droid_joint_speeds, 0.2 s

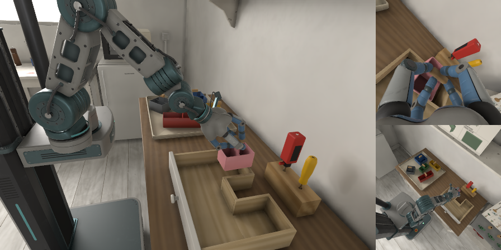R joints 84 -69 19 124 -11 -11 79, 591 -236 187, 76 -1 -64, -1 -100 1, 43, tips 0 -30 157, 19 0 156, 0 31 158, -17 0 155. Torso joints 571. Base. Camera 267 -742 562, 25 84 -49, 97 -26 5

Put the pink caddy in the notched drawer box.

[0.00, 0.02, 0.07, 0.00, -0.02, -0.07, -0.03, 0.82, 0.000, 0.000, 0.000, 0.000, 0.000, 0.000, 0.000, 0.000, 0.000, 0.000, 0.000, 0.000, 0.000, 0.000, 0.000, 0.00]
